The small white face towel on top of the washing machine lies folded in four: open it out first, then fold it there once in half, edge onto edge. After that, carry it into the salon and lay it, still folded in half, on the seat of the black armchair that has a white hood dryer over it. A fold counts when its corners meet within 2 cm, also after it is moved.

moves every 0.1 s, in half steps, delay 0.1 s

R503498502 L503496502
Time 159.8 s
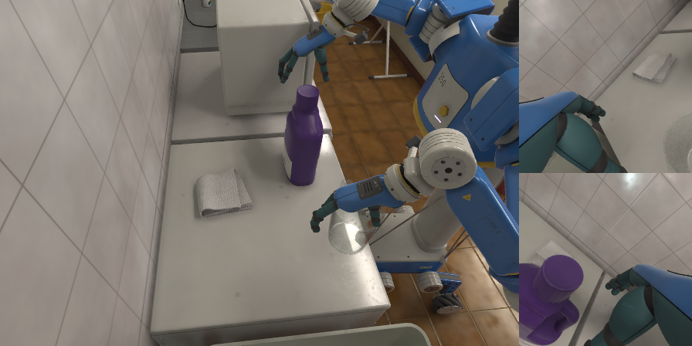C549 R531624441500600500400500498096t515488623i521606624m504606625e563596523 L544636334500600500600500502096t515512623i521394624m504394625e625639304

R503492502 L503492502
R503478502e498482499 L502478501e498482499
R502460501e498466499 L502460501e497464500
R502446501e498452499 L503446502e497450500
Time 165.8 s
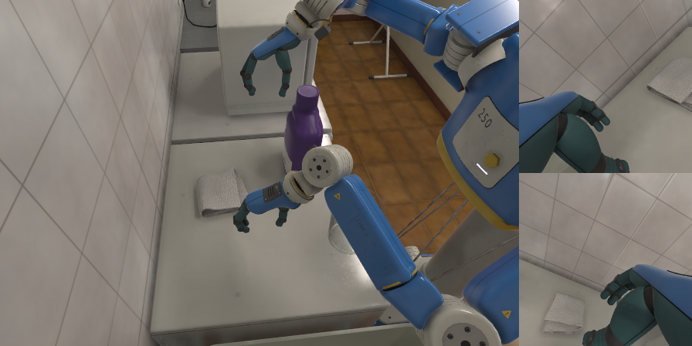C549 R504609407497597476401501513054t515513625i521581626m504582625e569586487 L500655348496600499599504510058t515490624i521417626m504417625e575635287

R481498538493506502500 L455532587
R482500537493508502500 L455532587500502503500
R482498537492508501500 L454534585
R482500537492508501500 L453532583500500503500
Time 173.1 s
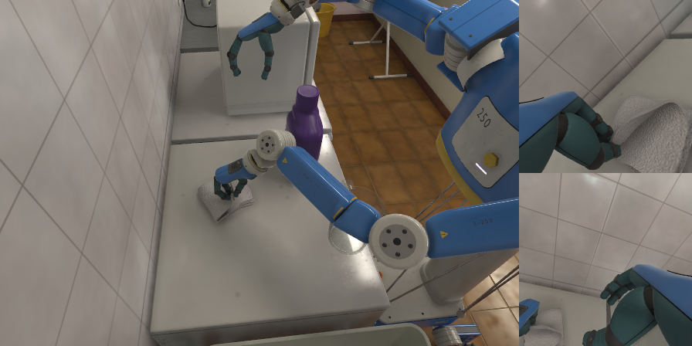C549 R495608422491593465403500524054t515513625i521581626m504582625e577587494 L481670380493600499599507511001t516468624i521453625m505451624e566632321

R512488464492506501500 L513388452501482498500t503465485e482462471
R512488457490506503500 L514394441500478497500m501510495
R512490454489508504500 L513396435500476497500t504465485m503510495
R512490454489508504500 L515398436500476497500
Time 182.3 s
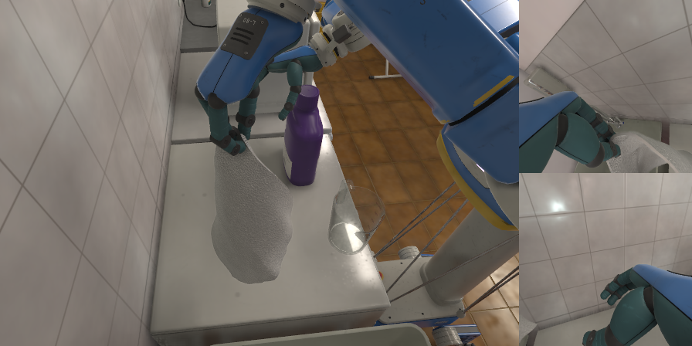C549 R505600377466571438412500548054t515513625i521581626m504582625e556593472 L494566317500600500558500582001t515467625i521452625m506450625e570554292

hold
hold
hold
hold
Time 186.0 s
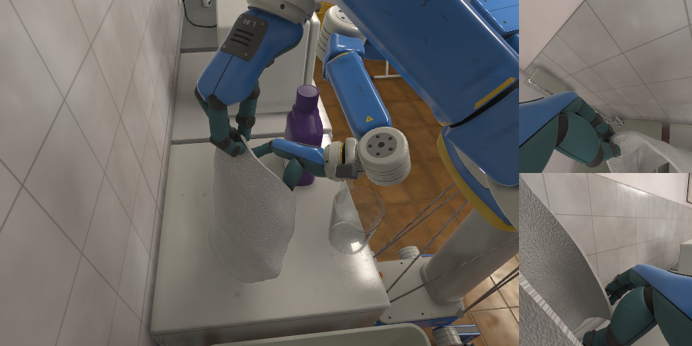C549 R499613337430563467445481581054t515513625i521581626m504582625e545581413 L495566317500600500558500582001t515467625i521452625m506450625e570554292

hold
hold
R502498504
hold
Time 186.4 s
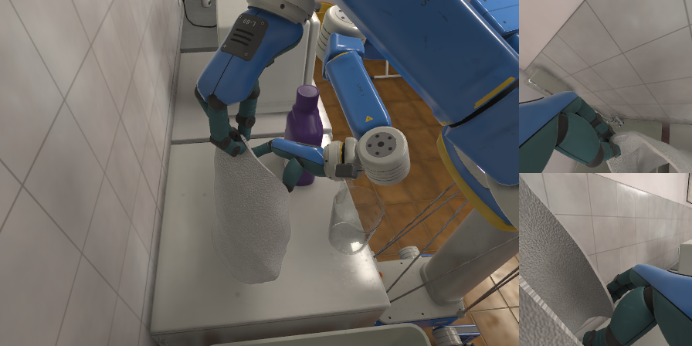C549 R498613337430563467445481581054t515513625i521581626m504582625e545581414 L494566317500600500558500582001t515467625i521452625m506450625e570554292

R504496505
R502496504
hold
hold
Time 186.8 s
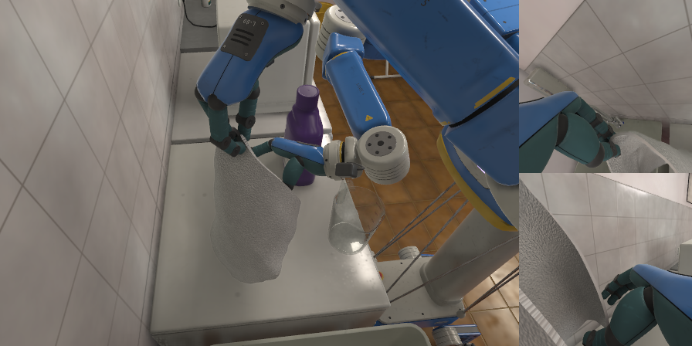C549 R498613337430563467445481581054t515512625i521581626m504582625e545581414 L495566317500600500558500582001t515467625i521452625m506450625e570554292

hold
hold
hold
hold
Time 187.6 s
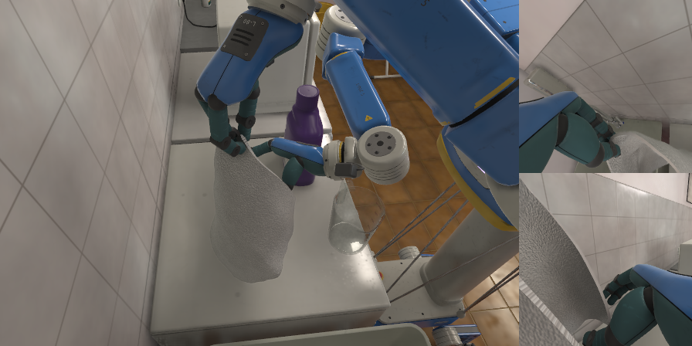C549 R498613337430563467445481581054t515513625i521581626m504582625e545581414 L495566317500600500558500582001t515467625i521452625m506450625e570554292

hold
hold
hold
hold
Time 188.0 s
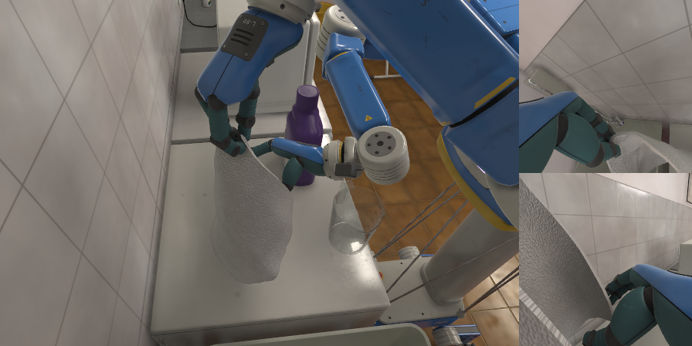C549 R498613337430563467445481581054t515513625i521581626m504582625e545581414 L495566317500600500558500582001t515467625i521452625m506450625e570554292

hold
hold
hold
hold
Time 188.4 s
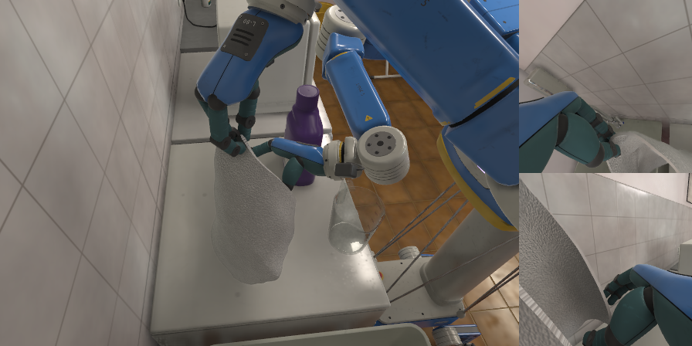C549 R498613337430563467445481581054t515513625i521581626m504582625e545581414 L495566317500600500558500582001t515467625i521452625m506450625e570554292

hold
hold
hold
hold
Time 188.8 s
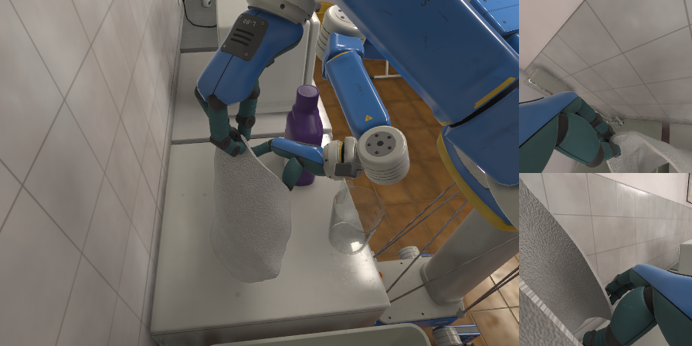C549 R498613337430563467445481581054t515512625i521581626m504582625e545581414 L495566317500600500558500582001t515467625i521452625m506450625e570554292

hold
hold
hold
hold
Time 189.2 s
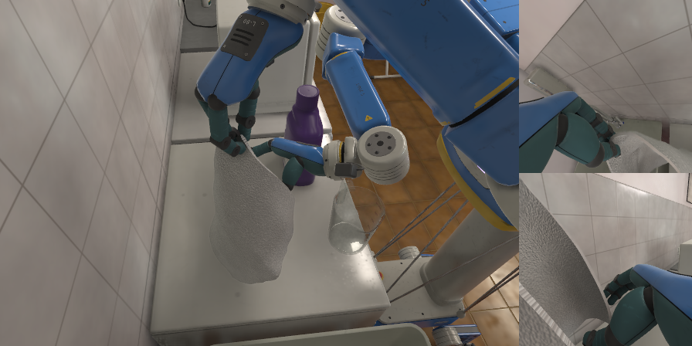C549 R498613337430563467445481581054t515512625i521581626m504582625e545581414 L495566317500600500558500582001t515467625i521452625m506450625e570554292

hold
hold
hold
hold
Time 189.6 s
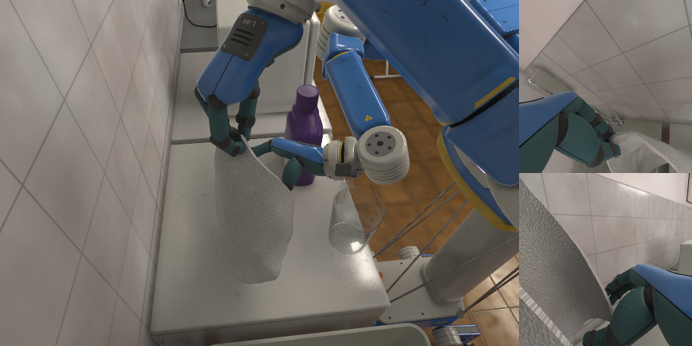C549 R498613337430563467445481581054t515513625i521581626m504582625e545581414 L495566317500600500558500582001t515467625i521452625m506450625e570554292

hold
Rt500505500i500495500m500495500
hold
Ri500495500m500495500
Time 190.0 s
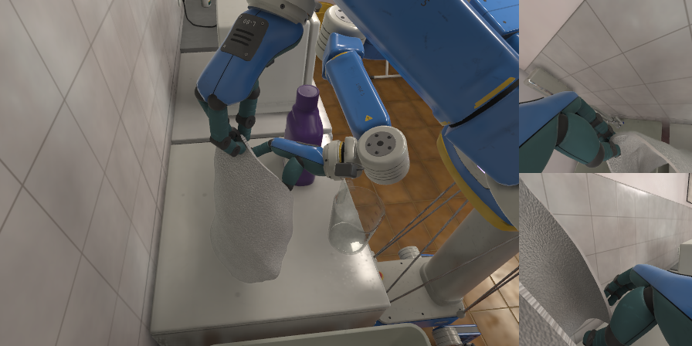C549 R498613337430563467445481581047t515516625i521578626m504578625e545581414 L495566317500600500558500582001t515467625i521452625m506450625e570554292

Rt500504500i500494500m500495500
Rt500504500i500494500m500495500
Rt500504500i500494500m500495500
Rt500505500i500493500m500495500
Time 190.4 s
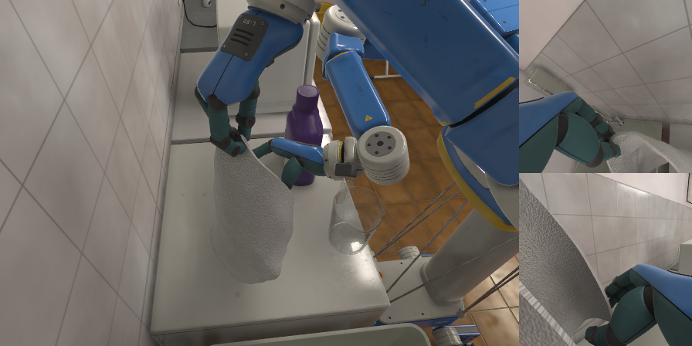C549 R498613337430563467445481581037t515520625i521571626m504573625e545581414 L495566317500600500558500582001t515467625i521452625m506450625e570554292

Rt500505500i500493500m500495500
Rt500505500i500493500m500495500
Rt500505500i500493500m500495500
Rt500506500i500493500m500495500
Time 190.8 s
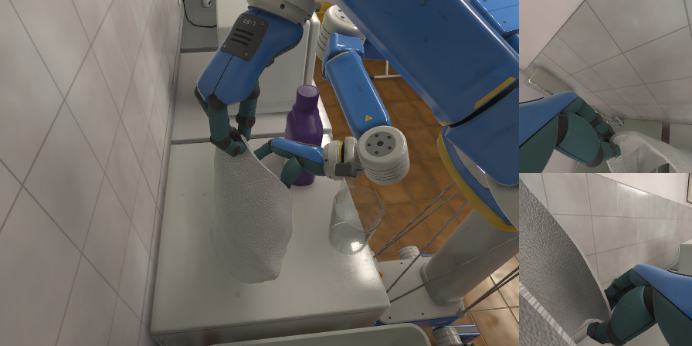C549 R498613337430563467445481581024t515525625i521563626m504566625e545581414 L495566317500600500558500582001t515467625i521452625m506450625e570554292

Rt500506499i500493499m500495500
Rt500506499i500493499m500495500
Rt500505500i500494500m500495500
Ri500495500m500495500
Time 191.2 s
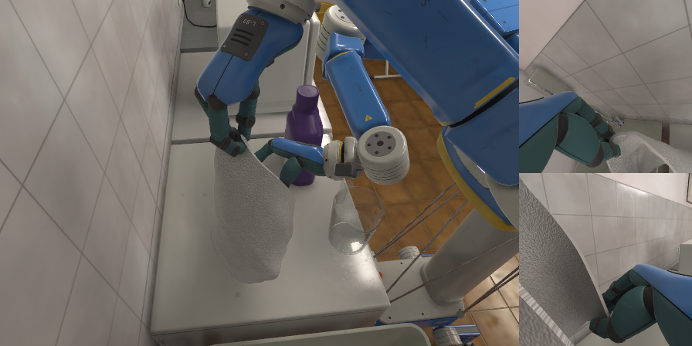C549 R498613337430563467445481581010t516532624i521555626m504560625e545581414 L495566317500600500558500582001t515467625i521452625m506450625e570554292

Rt500504500i500495500m500495500
Rt500505500i500494499m500495500
Rt500505500i500494499m500495500
Rt500506500m500495500
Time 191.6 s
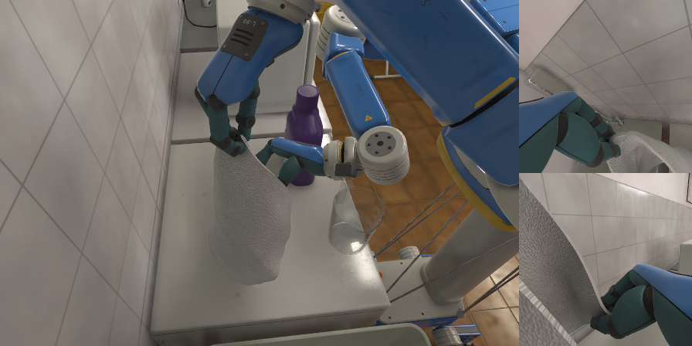C549 R498613337430563467445481581003t516534625i522551626m504555626e545581414 L495566317500600500558500582001t515467625i521452625m506450625e570554292

Rt500503499i500497499m500494499
Ri499498499m500494499
Rt500509498i499496499m500498499
Rt501522493i498488495m500495497
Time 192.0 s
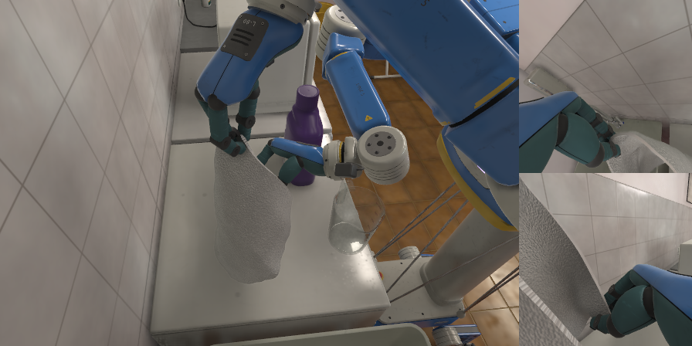C549 R498613337430563467445481581002t515534625i521551626m504551626e545581414 L495566317500600500558500582001t515467625i521452625m506450625e570554292

Rt503533487i498481491m501492495
Rt504537482i497476488m501489493
hold
hold
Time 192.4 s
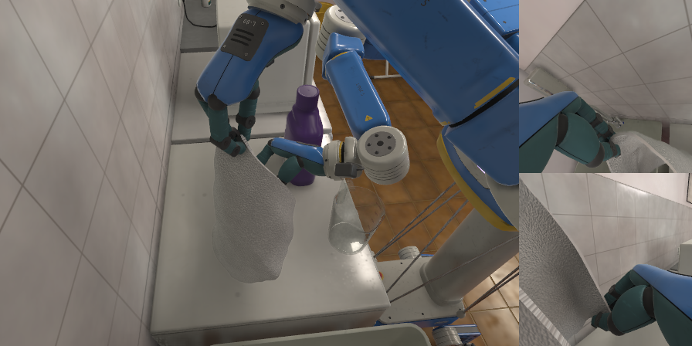C549 R498613337430563467445481581000t515537625i522551626m505552625e545581414 L495566317500600500558500582001t515467625i521452625m506450625e570554292

Rt504535483
hold
hold
hold
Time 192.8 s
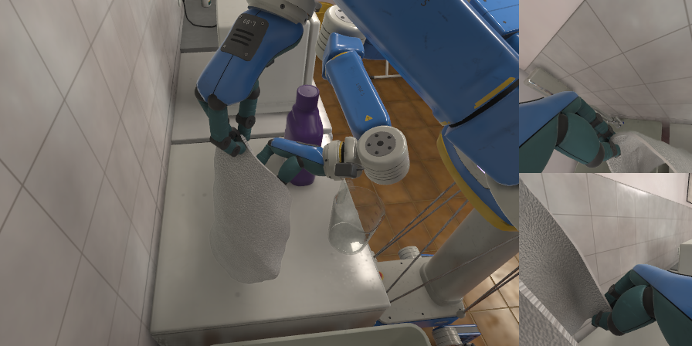C549 R498613337430563467445481581000t515538625i522552626m505552626e545581414 L495566317500600500558500582001t515467625i521452625m506450625e570554292

hold
hold
hold
hold
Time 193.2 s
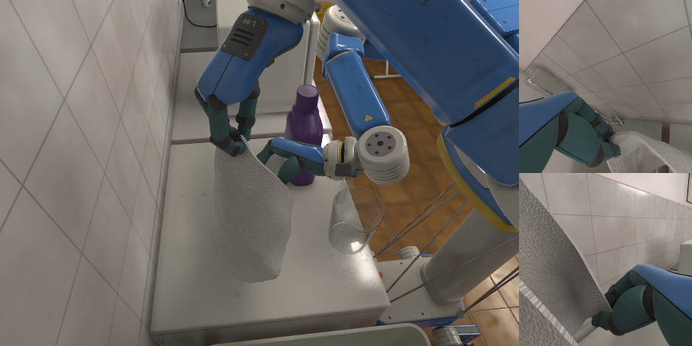C549 R498613337430563467445481581000t515538625i522552626m505552626e545581414 L495566317500600500558500582001t515467625i521452625m506450625e570554292

hold
R504496511502496497500 L506504505500506500500e503500492
R506496522504490491500 L511516508500510500500e507502480
R506496535506484485500 L517528510500516500500e512504467
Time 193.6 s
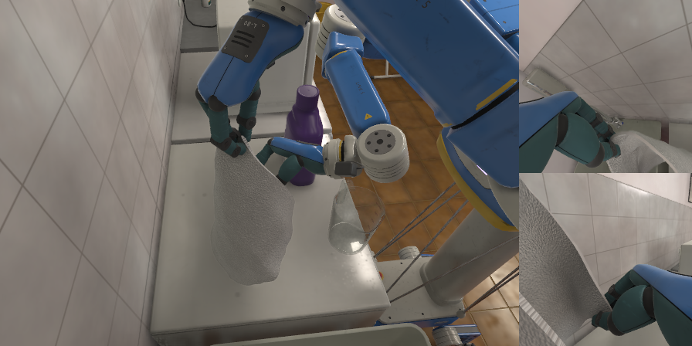C549 R499613339432565466442481579000t515538625i522552626m505552626e545581417 L495567317500600500561500580001t515467625i521452625m506450625e570554290

R507496545510480480500 L520540513500520500500e518506459
R507496550511476478500e499482574 L522544514500524500500e522504457
R509496552514476478500e504482575 L522546514500524500500e523502460
R510496550516474479500e506482572 L524546515500524500500t504465484e523502462
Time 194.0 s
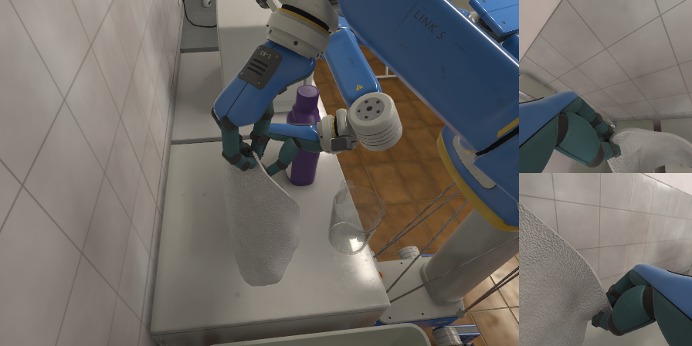C549 R500613347448577463428484568000t515538625i522551626m505553626e544577431 L499576319500600499572501569001t515467625i521452625m506450625e575554282

R510498550516474479500 L525548514503524500500e518510463
R509498549516474479500 L523546512503526500500
R508496546517474480500 L520546513500526500500
R508496546519474482500 L520546513500524500500
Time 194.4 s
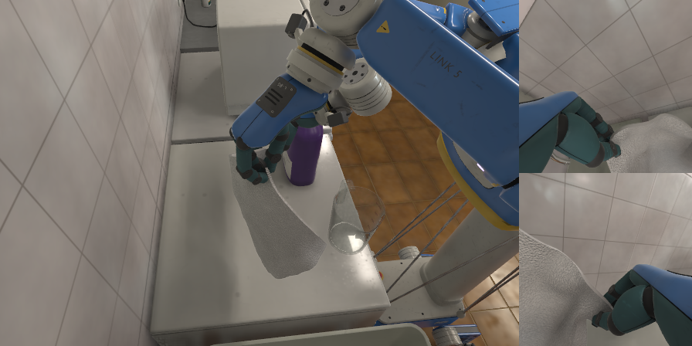C549 R503614357466587464415488552000t515538625i522551626m505553626e547575444 L503587322500600500583500556001t515467625i521452625m506450625e578557274

R508496546520474483500 L522546514500524500500
R507498548522474484500 L523546512501524498500
R508498546521472486500 L523546512500526500500
R510498547521472486500 L522546511500524500500
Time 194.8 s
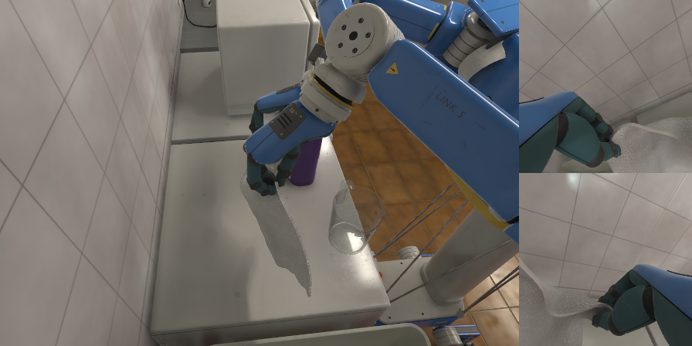C549 R504614366482594473406492534000t515538625i522551626m505553626e550573454 L507596324500600500591500541001t516467625i521452625m506450625e581562268

R511498546522472487500 L522548514500524500500
R509498544524472488500 L522548514501524498500
R509498544524472491500e517486528 L522546511501526498500
R508498543524472491500e518482526 L522546511500524500500
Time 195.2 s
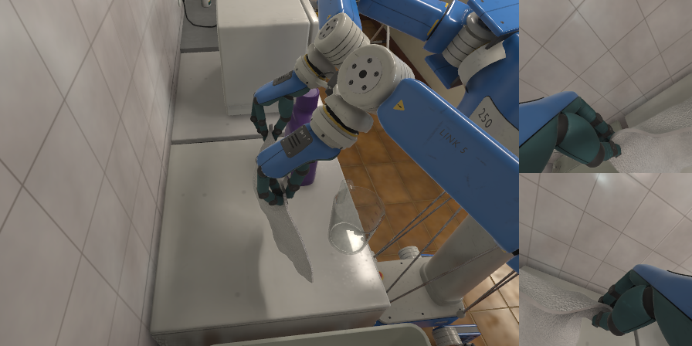C549 R506614376494599486401496514000t514538625i522551626m505553626e553571461 L511607327500600500597500525001t516467625i521452625m506450625e583567264

R510498540523474492500e514488521 L520542510500522500500
R509498532519480494500 L518534509500518500500
R506498525512486497500 L512522507500514500500
R505498514507492498500 L506512505
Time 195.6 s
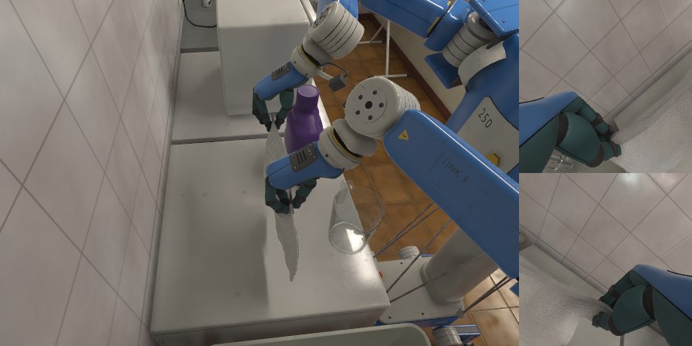C549 R508615383499600499400499499000t514538625i522551626m505553626e556569465 L514614328500600500599500512001t516467625i521452625m506450625e585571261

R504498505 L503502502
hold
hold
hold
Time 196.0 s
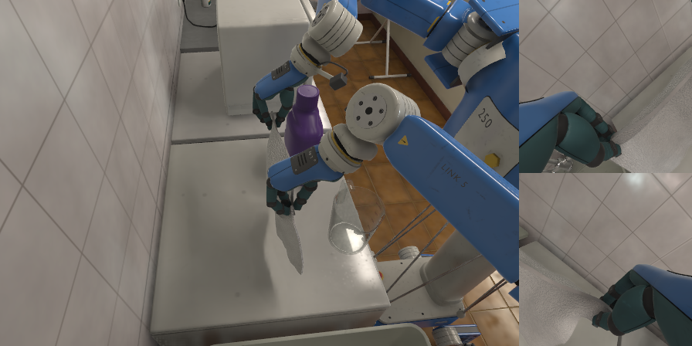C549 R508615383500600500400500498000t514538625i522551626m505553626e556569465 L514615328500600500599500511001t516467625i521452625m506450625e585571260

hold
L502496501
R503496500
hold
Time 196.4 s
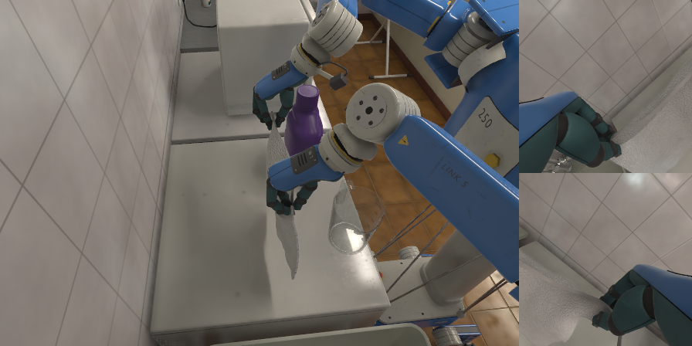C549 R508615383500600500400500498000t514538625i522551626m505553626e556569465 L514615328500600500599500511001t516467625i521452625m506450625e585571261

L502496501
hold
hold
hold
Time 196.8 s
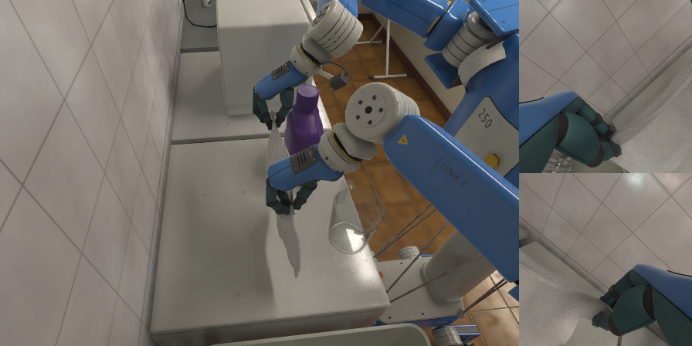C549 R508615383500600500400500498000t514538625i522551626m505553626e556569465 L514615328500600500599500511001t516467625i521452625m506450625e585571261

hold
hold
hold
hold
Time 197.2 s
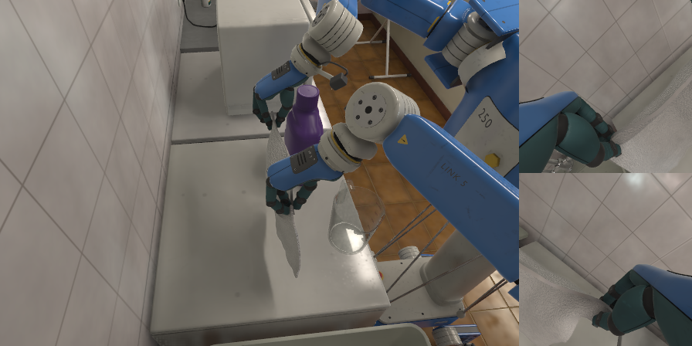C549 R508615383500600500400500498000t514538625i522551626m505553626e556569465 L514615328500600500599500511001t516467625i521452625m506450625e585571261

hold
hold
hold
hold
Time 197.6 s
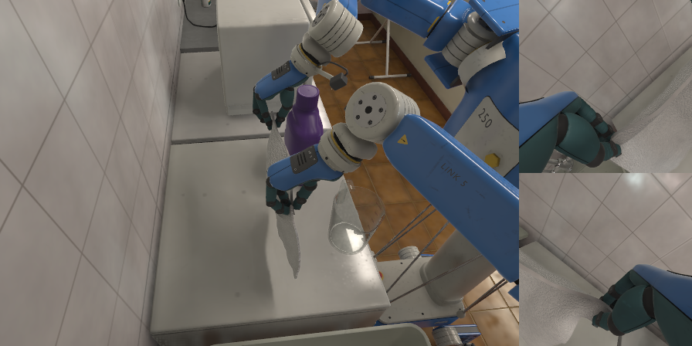C549 R508615383500600500400500498000t514538625i522551626m505553626e556569465 L514615328500600500599500511001t516467625i521452625m506450625e585571261

hold
Re504486498
R503498500e512458494
Re521434488
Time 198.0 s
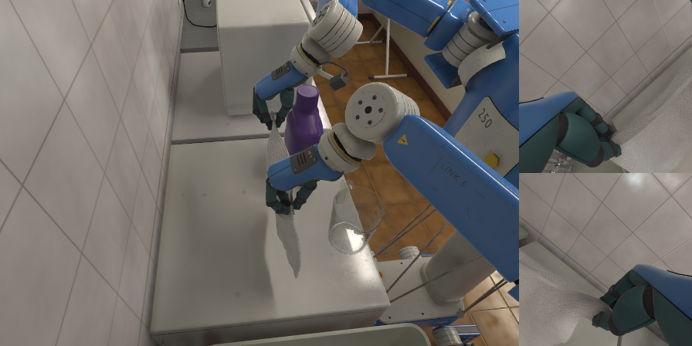C549 R508615383500600500400500498000t514538625i522551626m505553626e557565465 L514615329500600500599500511001t516467625i521452625m506450625e585571261

Re526424485
Re527426480
Re528428476
Re529432472
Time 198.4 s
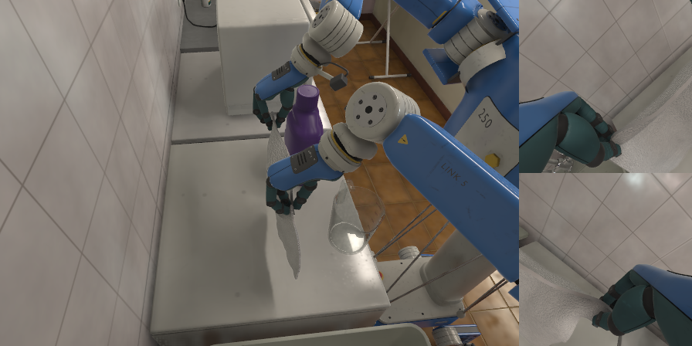C549 R508615383500600500400500498000t514538625i522551626m505553626e563550461 L514614328500600500599500511001t516467625i521452625m506450625e585571261

Re531432466
Re533434460
Re535434454
Re537438448
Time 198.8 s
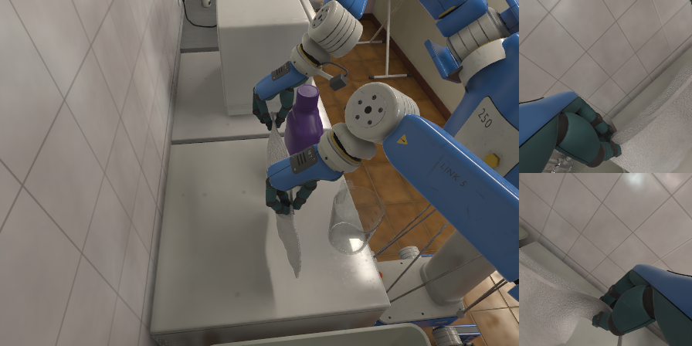C549 R508615383500600500400500498000t514538625i522551626m505553626e569537454 L514615328500600500599500511001t516467625i521452625m506450625e585571261

Re537440443
Re538444436
Re539448432
Re539454427
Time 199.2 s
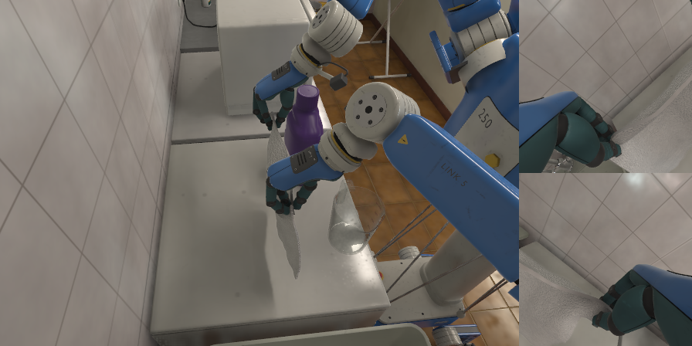C549 R508615383500600500400500498000t514538625i522551626m505553626e578525442 L514614328500600500599500511001t516467625i521452625m506450625e585571261

R503498502e539460424
Re529474442
hold
hold
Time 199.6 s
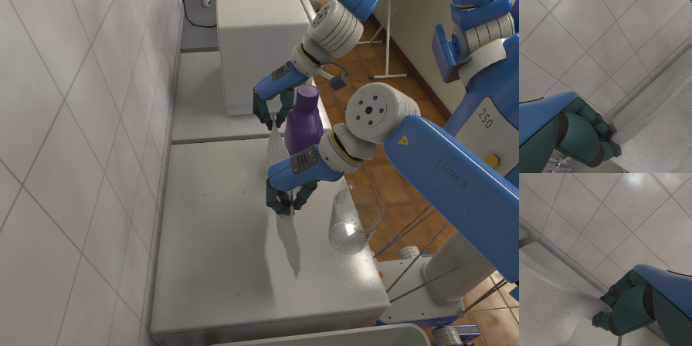C549 R508615383500600500400500498000t514538625i522551626m505553626e584519431 L514615328500600500599500511001t516467625i521452625m506450625e585571261

hold
hold
R505518504e486508502 L506518502
R509540504e473518502 L510540500
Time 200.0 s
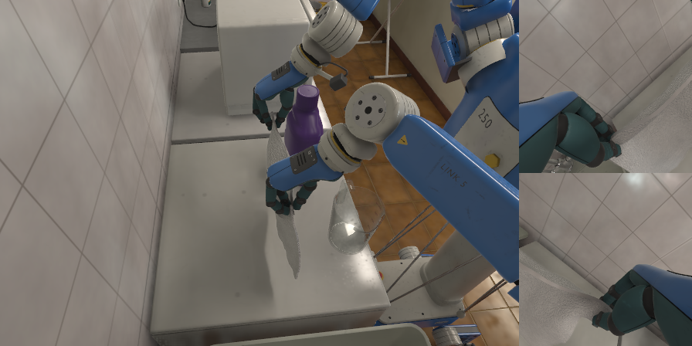C549 R508616383500600500400500498000t514538625i522551626m505553626e583519431 L514616328500600500599500511001t516467625i521452625m506450625e585571260

R511564506e457530508 L512566501
R505578504500498500500e443542513 L506578502
R493584502e431556516 L494584501
R480582500e426570519 L481582498
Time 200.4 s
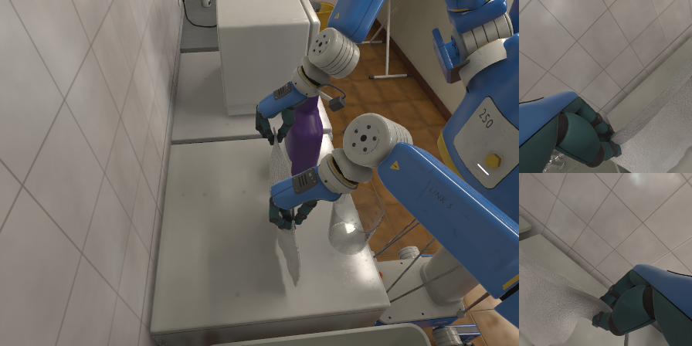C549 R509631383500600500400500497000t514538625i522551626m505553626e573527433 L515630328500600500599500511001t516467625i521452625m506450625e584578259

R462574497e424580521 L464576495
R449566492e427586521 L450566493
R440560490e432588517 L440558490
R438556489e440590513 L436554489
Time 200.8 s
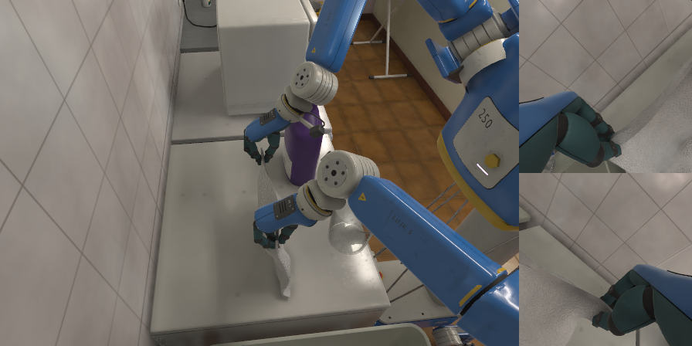C549 R499645382500600500400500497000t514538625i522551626m505553626e559543437 L505645327501600500599499511001t516467625i521452625m506450625e580585262

R436552489e447592508 L434554488
R434552488e455586497 L435552487
R434552488 L435552487
R435552487 L435552487
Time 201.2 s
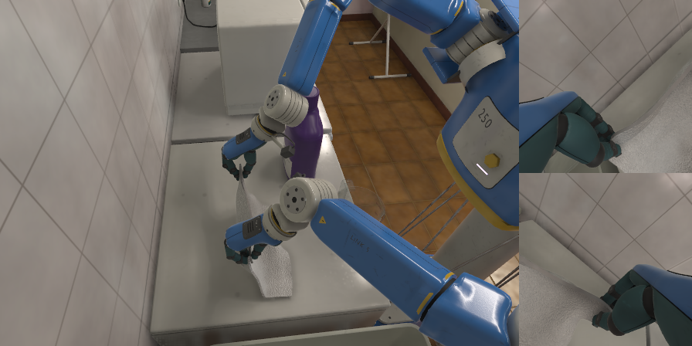C549 R485656379501600500400501497000t514538625i522551626m505553626e550559436 L492656324501600500599499511001t516467625i521452625m506450625e574592267

R435550487500500503500 L435552487500500503500
R432548487 L432546487499500504500
R431546489499500504500 L431544489499500504500
R428542489498500506500e483576455 L428542489498500506500
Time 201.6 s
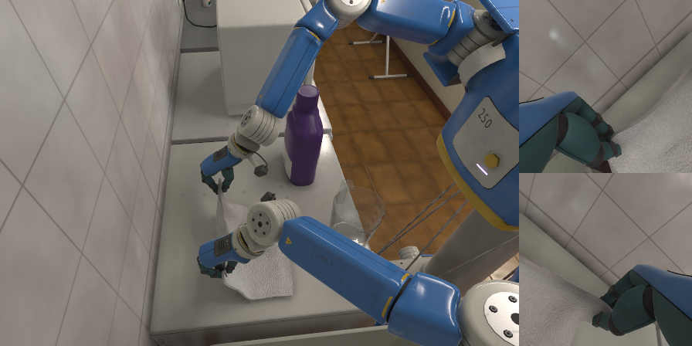C549 R471667376500600501400500497000t514538625i522551626m505553626e545574429 L478667321500600500599500511001t516467625i521452625m506450625e569600275

R427540488500500507500 L426540489500500507500
R427536488500500507500 L428536489500500507500
R438532489 L440530490
R455522494498500506500 L455522494499500504500
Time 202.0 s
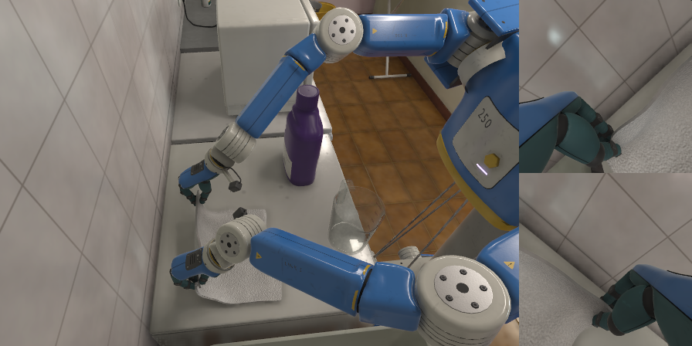C549 R457675374497600500400497498000t514538625i522551626m505553626e544590420 L463675318497600500599503511001t516467625i521452625m506450625e564607287

R477510498 L477510498499500504500
hold
hold
L504494501
